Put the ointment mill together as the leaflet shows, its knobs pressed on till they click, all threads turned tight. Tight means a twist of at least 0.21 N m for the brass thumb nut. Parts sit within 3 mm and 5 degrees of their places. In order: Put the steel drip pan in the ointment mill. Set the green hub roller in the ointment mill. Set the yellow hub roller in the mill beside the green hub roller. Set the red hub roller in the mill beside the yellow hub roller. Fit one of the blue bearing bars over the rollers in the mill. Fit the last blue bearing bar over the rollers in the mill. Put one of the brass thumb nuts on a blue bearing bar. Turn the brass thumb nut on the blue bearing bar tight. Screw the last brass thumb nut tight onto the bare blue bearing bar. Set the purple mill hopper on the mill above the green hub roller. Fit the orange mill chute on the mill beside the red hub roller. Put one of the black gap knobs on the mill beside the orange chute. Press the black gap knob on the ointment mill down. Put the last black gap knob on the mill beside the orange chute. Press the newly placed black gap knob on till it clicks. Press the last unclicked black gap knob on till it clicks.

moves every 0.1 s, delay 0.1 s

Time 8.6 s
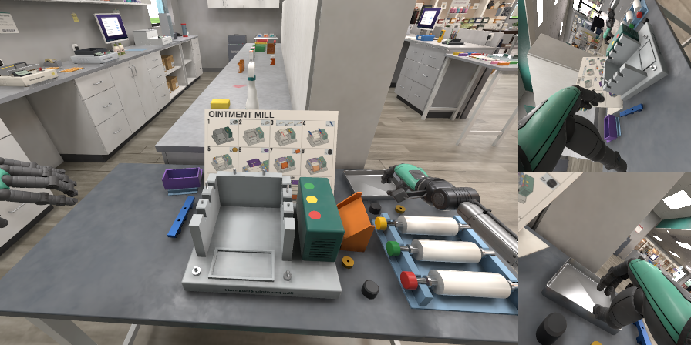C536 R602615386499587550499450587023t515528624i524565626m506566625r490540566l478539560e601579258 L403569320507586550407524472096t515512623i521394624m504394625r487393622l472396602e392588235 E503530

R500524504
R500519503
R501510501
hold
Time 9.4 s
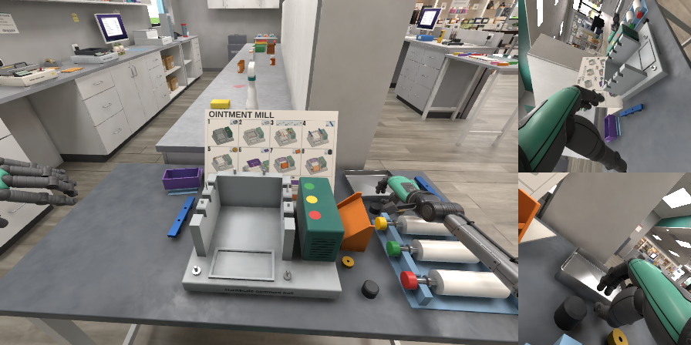C536 R602624388500587550500450587014t515533624i524562626m506563625r490540566l478539560e599580261 L403569320507586550407524472096t515512623i521394624m504394625r487393622l472396602e392588235 E503530

Rt500502501i500494500m500495500
Rt500503501i500494500m500495500
Rt500501501i500493500m500495500
Rt500497500i500494499m500495500
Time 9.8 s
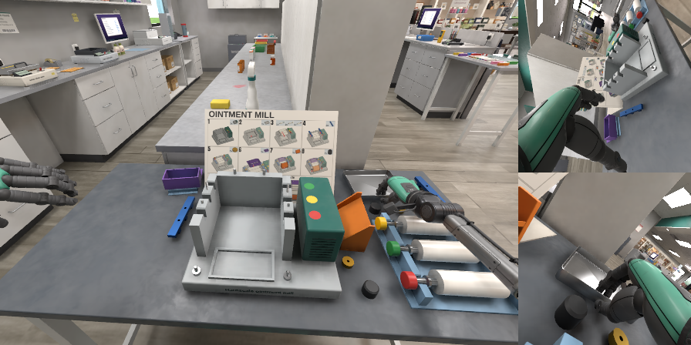C536 R602625388500587550500450587004t515537625i524556626m506557625r490540566l478539560e599580261 L403569320507586550407524472096t515512623i521394624m504394625r487393622l472396602e392588235 E503530

Ri500498499m500495500
Rt500502500i499496499m500499500
Rt502522492i497489496m499492495r500500498l501500499
Rt505540479i494479490m499483489r500500497l501500497
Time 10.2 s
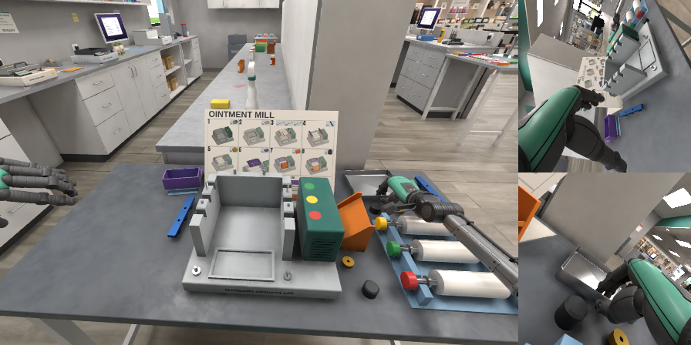C536 R602625388500587550500450587001t515538624i524553626m506554625r490540566l479539559e599580260 L403569320507586550407524472096t515512623i521394624m504394625r487393622l472396602e392588235 E503530

Rt508549465i492472484m498477483
Rt508547467r500500497l501500497
Rm499477484r500500497l501500497
Rt508545469r500500497
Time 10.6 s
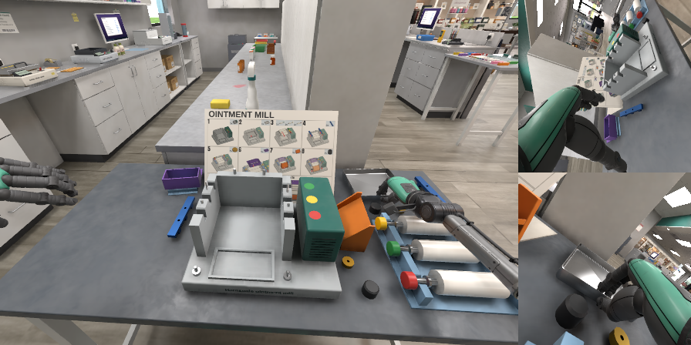C536 R602625387500587550500450587000t515541623i524553626m506553625r490540562l479539556e599580260 L403569320507586550407524472096t515512623i521394624m504394625r487393622l472396602e392588235 E503530

Rr500500497l500500498
Rr500500497l500500498
hold
hold
